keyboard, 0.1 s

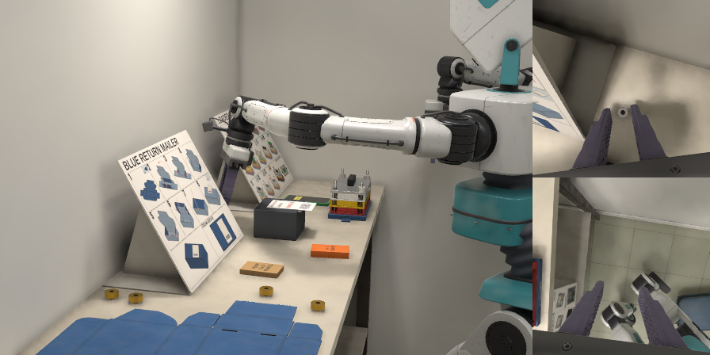R 513 413 2075, 0 100 0, 97 0 -22, 54. L -108 500 1846, -24 97 -5, -21 0 98, 30. Base. Camera 561, 0 22 97, 100 -1 0

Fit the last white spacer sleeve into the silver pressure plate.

-
